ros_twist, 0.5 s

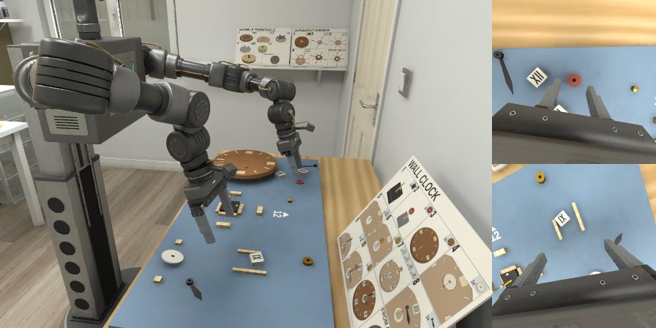R 506 -342 120, 32 -6 -95, -18 -98 0, 110. L 694 124 66, 33 -10 -94, -28 -96 0, 48. Camera 655 -991 566, -12 91 -40, 99 13 0

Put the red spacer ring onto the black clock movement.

right_twist: {linear: {x: 0.000, y: 0.000, z: 0.000}, angular: {x: 0.00, y: 0.00, z: 0.00}}
right_gripper: {position: 0.110}
left_twist: {linear: {x: 0.020, y: -0.011, z: -0.057}, angular: {x: 0.00, y: 0.00, z: 0.00}}
left_gripper: {position: 0.048}
